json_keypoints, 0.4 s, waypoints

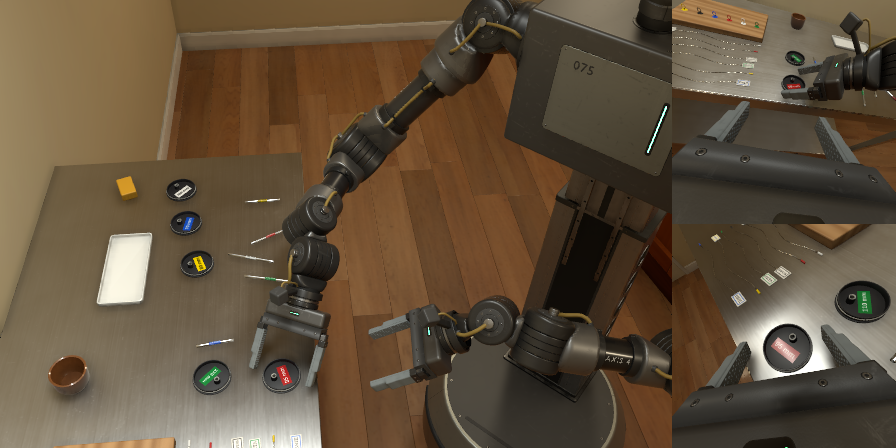R 671 -263 899, 73 26 -64, 34 -94 0, 99. L 584 -116 982, 55 -66 -52, -77 -64 0, 92. Camera 1122 257 1961, -53 -46 -71, -65 76 -1
{"right": {"points": [583.6, -294.5, 975.7, 650.5, -207.2, 899.3, 691.1, -318.9, 899.5]}, "left": {"points": [518.4, -37.5, 1044.3, 541.3, -152.2, 982.2, 627.2, -80.3, 982.2]}}

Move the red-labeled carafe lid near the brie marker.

{"right": {"points": [583.7, -294.7, 976.4, 657.3, -225.6, 900.1, 684.6, -300.7, 900.3]}, "left": {"points": [518.5, -37.5, 1044.3, 541.4, -152.1, 982.2, 627.3, -80.3, 982.3]}}
